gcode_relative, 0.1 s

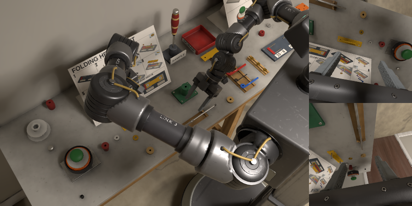R 378 -43 149, 12 64 -76, -98 18 1, 67. L 560 179 275, -3 1 -100, 21 98 1, 90. Camera 56 629 1359, 32 -40 -86, -78 -63 0

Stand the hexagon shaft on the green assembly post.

T1 G91 G1 X-1.0 Y9.6 Z-18.0 A-0.2 B0.0 C-1.0 S34.3
T2 G91 G1 X-2.1 Y11.1 Z-4.3 A0.5 B1.3 C-6.6 S82.0
